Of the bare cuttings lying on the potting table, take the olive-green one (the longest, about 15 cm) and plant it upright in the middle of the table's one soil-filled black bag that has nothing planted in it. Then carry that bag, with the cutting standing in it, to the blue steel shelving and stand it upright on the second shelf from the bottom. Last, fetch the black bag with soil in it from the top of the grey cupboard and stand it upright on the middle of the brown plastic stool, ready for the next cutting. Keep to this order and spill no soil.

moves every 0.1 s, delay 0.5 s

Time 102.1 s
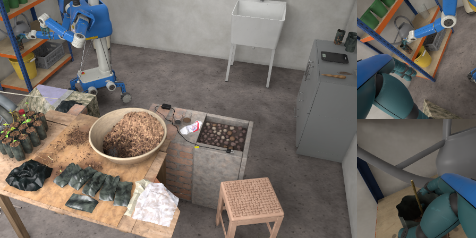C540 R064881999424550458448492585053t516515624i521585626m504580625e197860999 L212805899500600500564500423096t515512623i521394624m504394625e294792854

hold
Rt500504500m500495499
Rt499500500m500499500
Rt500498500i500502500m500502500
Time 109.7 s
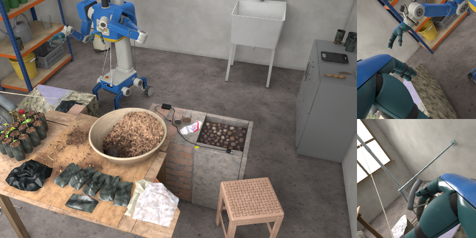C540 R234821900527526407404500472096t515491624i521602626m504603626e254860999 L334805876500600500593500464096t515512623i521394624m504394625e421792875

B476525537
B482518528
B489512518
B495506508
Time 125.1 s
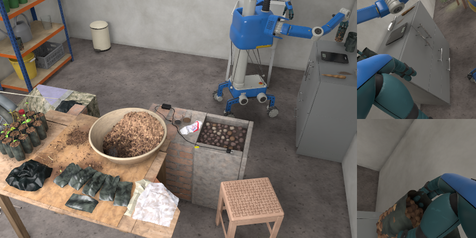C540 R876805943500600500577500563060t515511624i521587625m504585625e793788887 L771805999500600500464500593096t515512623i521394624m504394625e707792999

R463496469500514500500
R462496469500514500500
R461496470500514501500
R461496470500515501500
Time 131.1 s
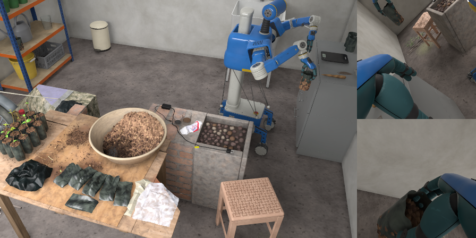C540 R721792716500600500566500425060t516510625i521586626m504584625e632775707 L768804849500600501524499597096t515512623i521394624m504394625e755792943

B523470478
B529460472
B534453466
B536451463
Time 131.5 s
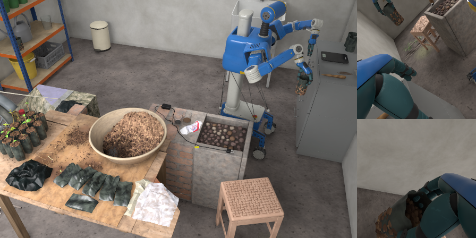C540 R712792705500600500562500422060t516510625i521586626m504584625e624774700 L766804836500600501528499596096t515512623i521394624m504394625e757792930

B536451462
B535453463
B532456466
B527463471
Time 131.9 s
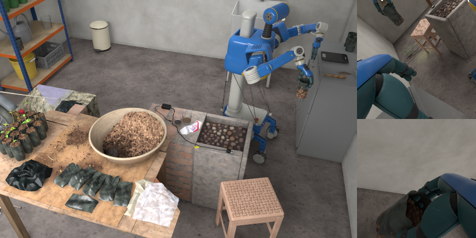C540 R708791689499600499557500418060t516510625i521586626m504584626e618775688 L770805816499600500534501594096t515512623i521394624m504394625e766792908

B521472478
B514483486
hold
hold
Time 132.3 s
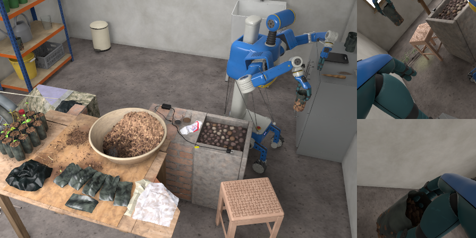C540 R694792656500600500548500412060t516510625i521586626m504584625e605775667 L770805776500600500544500590096t515512623i521394624m504394625e777792869

hold
hold
hold
hold
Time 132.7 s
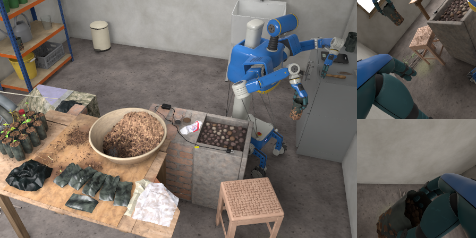C540 R684793637500600501542501409060t516510625i521586626m504584625e597775655 L768804752500600501550499586096t515512623i521394624m504394625e782792846

hold
hold
hold
hold
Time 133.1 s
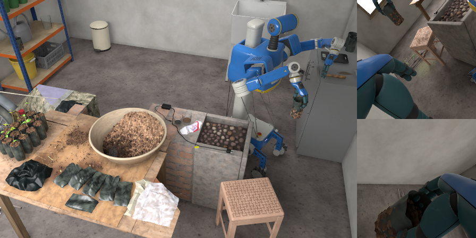C540 R685791640500600500542500409060t516510625i521586626m504584626e597774655 L769805754500600500550500586096t515512623i521394624m504394625e782792846

hold
hold
hold
hold
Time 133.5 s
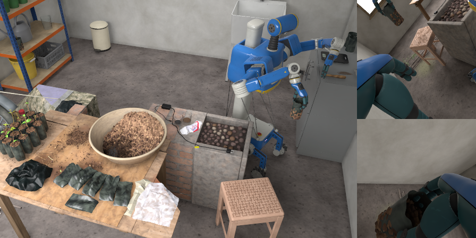C540 R684792638500600500542500409060t516510625i521586626m504584625e597775655 L768804753500600500550500586096t515512623i521394624m504394625e782792845

hold
hold
R493502494500501500500
R486507485500502500500
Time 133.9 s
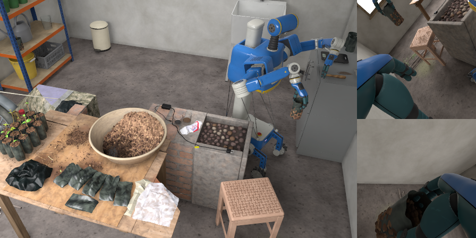C540 R685792639500600500542500409060t516510625i521586626m504584625e597775655 L768805753500600500550500586096t515512623i521394624m504394625e782792845

R478513476500503500500
R472517469500505500500
R467520465500506500500
R466520464499506500500
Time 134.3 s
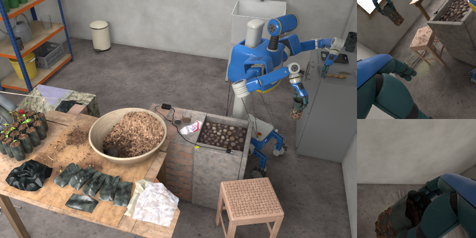C540 R685792639500600500542500409060t516510625i521586626m504584625e597775655 L768805753500600500550500586096t515512623i521394624m504394625e782792845

R467520464499505500500
R467520464499505501500
R468520464499505501500
R468519464499506500500
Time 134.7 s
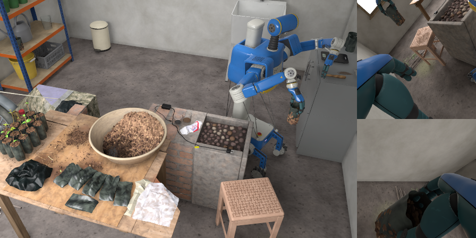C540 R677797629500600501537501407060t516510625i521586626m504584626e593788656 L768805753500600500550500586096t515512623i521394624m504394625e782792845

R467519464499506500500
R467519464499506500500
R468520464499505500500e494505507
R468520464499505500500e496504505
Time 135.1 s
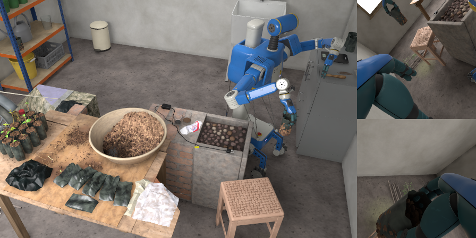C540 R663807614500600501530501405060t516510625i521586626m504584625e588801661 L768805753500600500550500586096t515512623i521394624m504394625e782792845

R468520465499505501500
R469521465499506500500
R471525466499505500500
R472529468499504500500
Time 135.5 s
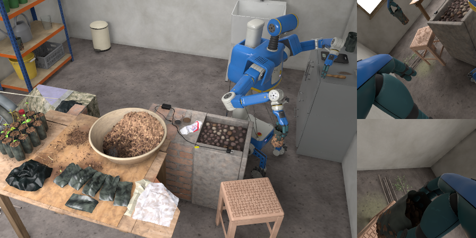C540 R650816598500600501522501402060t516510625i521586626m504584625e585807666 L768805753500600500550500586096t515512623i521394624m504394625e782792845

R475533473499504500500
R479536477499503500500
R483540481499502500500
R487541484499502500500
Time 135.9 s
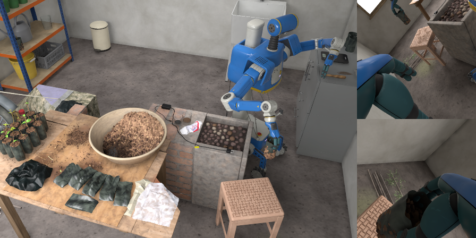C540 R636826583500600501515501401060t516510625i521586626m504584625e585809667 L768805753500600500550500586096t515512623i521394624m504394625e782792845

R490543488
R492545491
R493546493
R494545493
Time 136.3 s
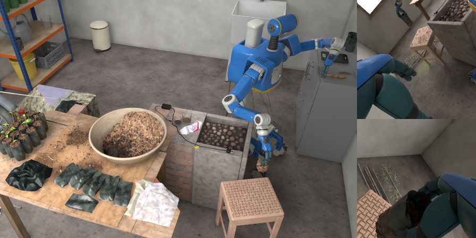C540 R626840570500600501509501400060t516510625i521586626m504584625e587813667 L768805753500600500550500586096t515512623i521394624m504394625e782792845

R495541494
R495537495
R496530497
R498523499
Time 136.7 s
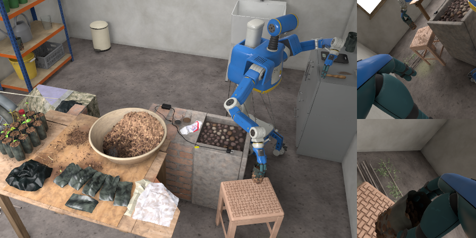C540 R621860564500600501508501400060t516510625i521586626m504584626e591820667 L768805753500600500550500586096t515512623i521394624m504394625e782792845

R500517501
R500514502
R500507501
hold
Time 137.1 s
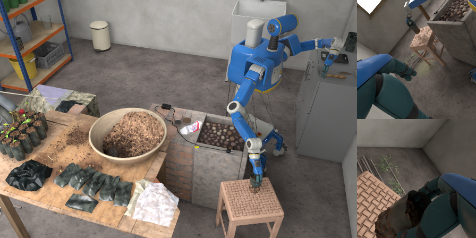C540 R618878561500600501508500400060t516510625i521586626m504584625e597826666 L768805753500600500550500586096t515512623i521394624m504394625e782792845

hold
R500497501
hold
hold
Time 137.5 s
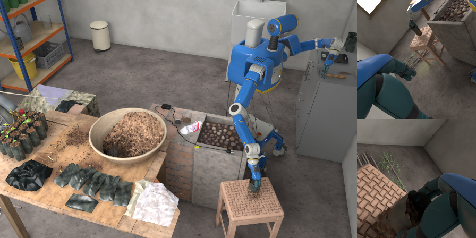C540 R618888561500600500508500400060t516510625i521586626m504584625e600829666 L768805753500600500550500586096t515512623i521394624m504394625e782792845

R500499501
R500501501
R500502501
R500502501
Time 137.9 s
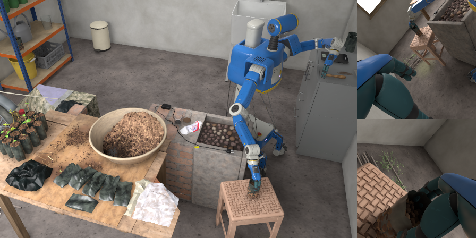C540 R618889561500600500508500400060t516510625i521586626m504584625e601829666 L768805753500600500550500586096t515512623i521394624m504394625e782792845

R500503502
R500503502
R500503501
R500503500
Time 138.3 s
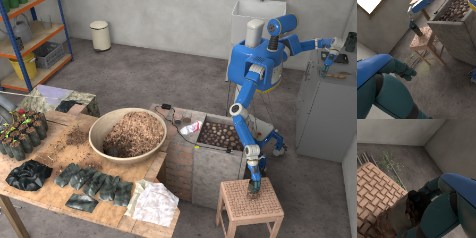C540 R618890561500600500508500400060t516510625i521586626m504584625e601829666 L768805753500600500550500586096t515512623i521394624m504394625e782792845

R500503501
R500497501
hold
R499497501
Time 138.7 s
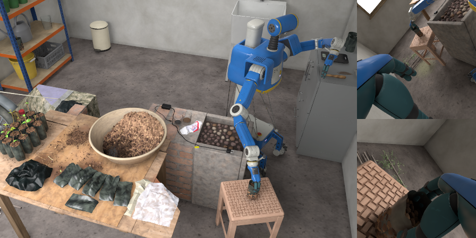C540 R618892561500600500508500400060t516510625i521586626m504584625e602830666 L768805753500600500550500586096t515512623i521394624m504394625e782792845

hold
hold
hold
R500498501
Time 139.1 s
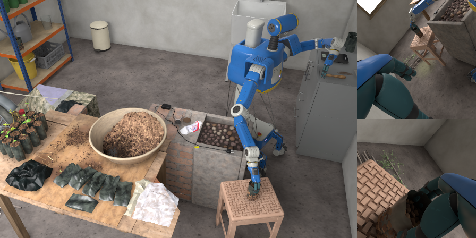C540 R618893561500600500508500400060t516510625i521586626m504584625e603830665 L768805753500600500550500586096t515512623i521394624m504394625e782792845

hold
R500498501
hold
hold
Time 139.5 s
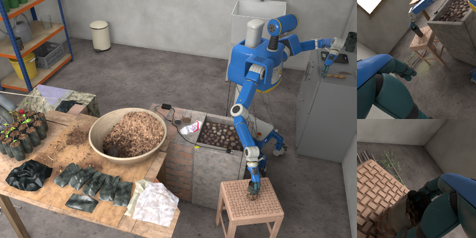C540 R618893561500600500508500400060t516510625i521586626m504584625e603830666 L768805753500600500550500586096t515512623i521394624m504394625e782792845

hold
hold
R500499501
Rt500506500i499497501m500499500
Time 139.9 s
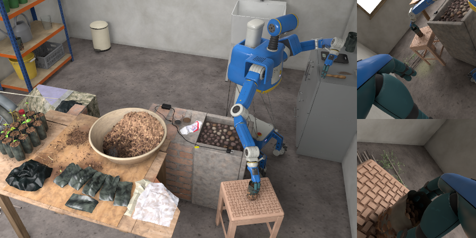C540 R618893561500600500508500400060t516510625i521586626m504584625e603830666 L768805753500600500550500586096t515512623i521394624m504394625e782792845

Rt499494501i500506501m500508500
Rt499484500i500510500m500515500
Rt500483499i500514499m500515500
Ri500510499
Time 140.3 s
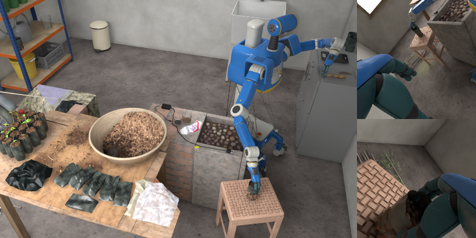C540 R618893561500600500508500400060t516510625i521586626m504584625e603830666 L768805753500600500550500586096t515512623i521394624m504394625e782792845

Rt500495499
hold
R500497501
R500489501
R500478501
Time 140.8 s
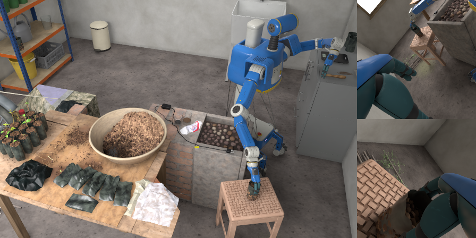C540 R618894561500600500508500400085t515497625i521596626m504598626e603830666 L768805753500600500550500586096t515512623i521394624m504394625e782792845

R499469501
R499465501
R500463504
R500461507
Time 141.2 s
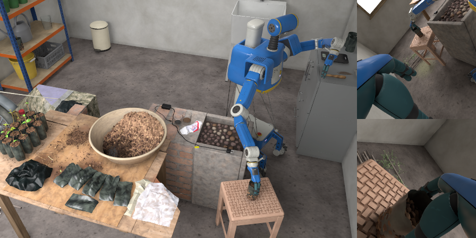C540 R618893561500600500508500400094t515492624i521602625m504601626e603830666 L768805753500600500550500586096t515512623i521394624m504394625e782792845

R499459513
R499454518
R499454522
R499456522
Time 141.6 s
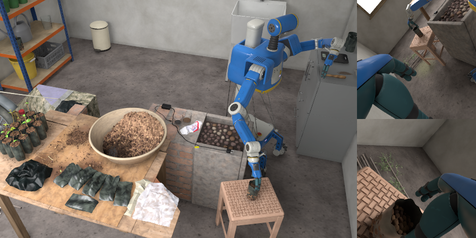C540 R618881561500600500508500400094t515492624i521602625m504601626e599827666 L768805753500600500550500586096t515512623i521394624m504394625e782792845

R499464519
R499474513
R500485507
R500493503
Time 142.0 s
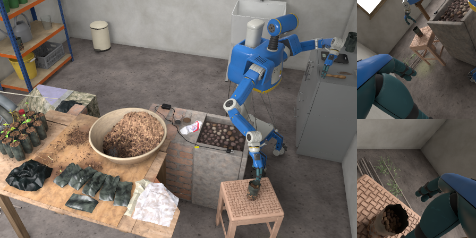C540 R617864567500600499507499400094t515492624i521602625m504601626e590823669 L768805753500600500550500586096t515512623i521394624m504394625e782792845

hold
hold
hold
R500498501
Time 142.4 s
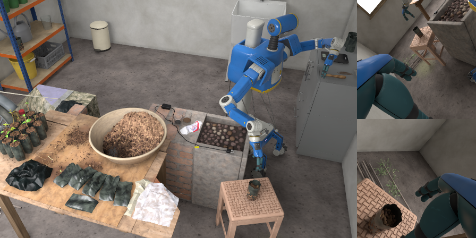C540 R617852573500600500507500400094t515492624i521602625m504601626e583819673 L768805753500600500550500586096t515512623i521394624m504394625e782792845

hold
hold
hold
hold
